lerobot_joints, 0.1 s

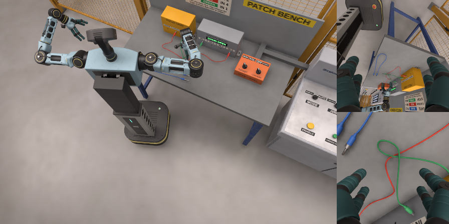R joints 93 102 -104 124 83 -81 -5, 334 -429 1018, 0 1 -100, 89 45 1, 90, tips 19 -53 131, 19 53 131, -19 53 131, -19 -53 131. L joints -31 83 52 113 122 -97 -152, 367 323 1205, 2 -52 -86, 100 4 0, 112, tips 19 66 131, 19 -66 131, -19 -66 131, -19 66 131. Torso joints 814. Base. Camera -708 -595 2659, 32 15 -94, 10 -99 -12
{"right_j1.pos": 92.7, "right_j2.pos": 102.0, "right_j3.pos": -103.9, "right_j4.pos": 123.8, "right_j5.pos": 83.1, "right_j6.pos": -80.6, "right_j7.pos": -4.6, "right_grip.pos": 80, "right_thumb_x.pos": 18.5, "right_thumb_y.pos": -53.0, "right_thumb_z.pos": 131.0, "right_index_x.pos": 18.6, "right_index_y.pos": 53.0, "right_index_z.pos": 131.1, "right_middle_x.pos": -18.6, "right_middle_y.pos": 53.0, "right_middle_z.pos": 131.4, "right_ring_x.pos": -18.6, "right_ring_y.pos": -53.3, "right_ring_z.pos": 131.2, "left_j1.pos": -31.5, "left_j2.pos": 83.0, "left_j3.pos": 51.6, "left_j4.pos": 112.8, "left_j5.pos": 121.7, "left_j6.pos": -97.3, "left_j7.pos": -151.7, "left_grip.pos": 100, "left_thumb_x.pos": 18.6, "left_thumb_y.pos": 66.1, "left_thumb_z.pos": 131.1, "left_index_x.pos": 18.6, "left_index_y.pos": -66.1, "left_index_z.pos": 131.1, "left_middle_x.pos": -18.6, "left_middle_y.pos": -66.0, "left_middle_z.pos": 131.1, "left_ring_x.pos": -18.6, "left_ring_y.pos": 66.1, "left_ring_z.pos": 131.0, "t1.pos": 813.9, "forward.pos": 0.0, "left.pos": 0.0, "turn_left.pos": 0.0}

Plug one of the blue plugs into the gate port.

{"right_j1.pos": 92.7, "right_j2.pos": 101.8, "right_j3.pos": -103.9, "right_j4.pos": 123.9, "right_j5.pos": 83.0, "right_j6.pos": -80.6, "right_j7.pos": -4.3, "right_grip.pos": 80, "right_thumb_x.pos": 18.5, "right_thumb_y.pos": -53.4, "right_thumb_z.pos": 131.0, "right_index_x.pos": 18.6, "right_index_y.pos": 52.6, "right_index_z.pos": 131.4, "right_middle_x.pos": -18.6, "right_middle_y.pos": 52.9, "right_middle_z.pos": 131.5, "right_ring_x.pos": -18.6, "right_ring_y.pos": -52.5, "right_ring_z.pos": 131.5, "left_j1.pos": -31.5, "left_j2.pos": 83.1, "left_j3.pos": 51.5, "left_j4.pos": 112.5, "left_j5.pos": 121.7, "left_j6.pos": -97.3, "left_j7.pos": -152.0, "left_grip.pos": 100, "left_thumb_x.pos": 18.6, "left_thumb_y.pos": 66.1, "left_thumb_z.pos": 131.0, "left_index_x.pos": 18.6, "left_index_y.pos": -66.1, "left_index_z.pos": 131.0, "left_middle_x.pos": -18.6, "left_middle_y.pos": -66.1, "left_middle_z.pos": 131.0, "left_ring_x.pos": -18.6, "left_ring_y.pos": 66.2, "left_ring_z.pos": 131.0, "t1.pos": 813.9, "forward.pos": -7.3, "left.pos": 41.2, "turn_left.pos": -3.7}
